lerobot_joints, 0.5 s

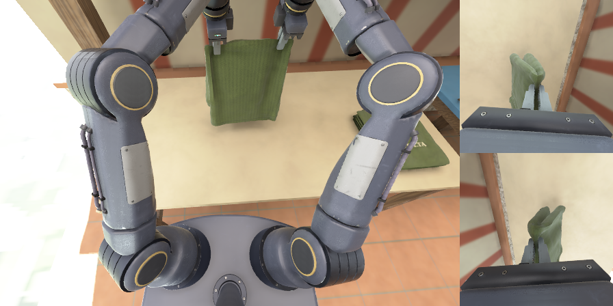R joints -6 41 26 42 -40 87 -79, 643 -156 414, 34 6 -94, -93 -12 -35, 7. L joints -31 44 -3 42 -27 86 -57, 615 45 413, 34 4 -94, 93 13 34, 8. Torso joints 534. Base. Camera 42 0 732, 52 0 -86, 1 -100 0
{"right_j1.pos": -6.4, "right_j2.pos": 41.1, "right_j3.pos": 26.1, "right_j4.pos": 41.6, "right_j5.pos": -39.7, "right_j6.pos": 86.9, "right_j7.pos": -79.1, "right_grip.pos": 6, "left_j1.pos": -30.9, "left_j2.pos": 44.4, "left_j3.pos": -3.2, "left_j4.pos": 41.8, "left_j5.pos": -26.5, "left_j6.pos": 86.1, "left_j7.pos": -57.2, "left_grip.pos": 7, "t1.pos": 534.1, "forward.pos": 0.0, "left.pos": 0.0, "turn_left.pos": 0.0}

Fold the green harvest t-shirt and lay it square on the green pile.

{"right_j1.pos": -6.9, "right_j2.pos": 40.9, "right_j3.pos": 24.9, "right_j4.pos": 42.6, "right_j5.pos": -40.8, "right_j6.pos": 84.5, "right_j7.pos": -75.1, "right_grip.pos": 4, "left_j1.pos": -29.4, "left_j2.pos": 46.8, "left_j3.pos": -2.4, "left_j4.pos": 37.6, "left_j5.pos": -26.7, "left_j6.pos": 84.9, "left_j7.pos": -62.1, "left_grip.pos": 5, "t1.pos": 534.2, "forward.pos": 0.0, "left.pos": 0.0, "turn_left.pos": 0.0}
